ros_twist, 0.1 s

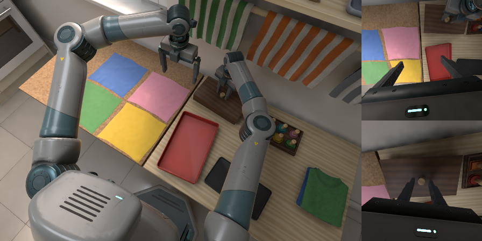R 790 -63 854, 0 0 -100, -38 -93 0, 48. L 633 119 1095, 0 0 -100, 0 -100 0, 128. Base. Camera 151 -128 1779, 39 19 -90, 44 -90 -1

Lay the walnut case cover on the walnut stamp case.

right_twist: {linear: {x: 0.003, y: -0.003, z: -0.046}, angular: {x: 0.00, y: 0.00, z: 0.00}}
right_gripper: {position: 0.048}
left_twist: {linear: {x: 0.000, y: 0.000, z: 0.000}, angular: {x: 0.00, y: 0.00, z: 0.00}}
left_gripper: {position: 0.128}
cmd_vel: {linear: {x: 0.000, y: 0.000}, angular: {z: 0.00}}
